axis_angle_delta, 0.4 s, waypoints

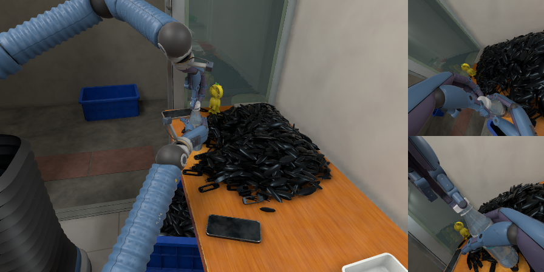R 759 82 167, -3 100 -8, 100 3 3, 22, tips 15 21 147, 22 63 140, 6 54 142, -11 63 137. L 769 39 257, 1 -1 -100, -58 -82 0, 27, tips 16 -22 145, 24 -65 142, 6 -64 142, -9 -35 58. Camera 595 -707 617, 23 81 -54, 97 -24 5

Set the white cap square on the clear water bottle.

right position: 0.0 0.0 0.0; rotation: -1.00 -0.07 -0.07 1.2; gripper: 0.8; thumb: 0.1 2.1 -0.2; index: -0.1 -1.2 -0.3; middle: 0.0 -0.4 -0.1; ring: 0.1 -0.6 -0.2
left position: 0.0 0.2 -0.2; rotation: -0.65 0.76 0.04 0.4; gripper: 1.2; thumb: 0.2 -2.1 -0.1; index: -0.2 1.0 -0.3; middle: 0.0 1.0 -0.3; ring: 0.0 0.1 0.1
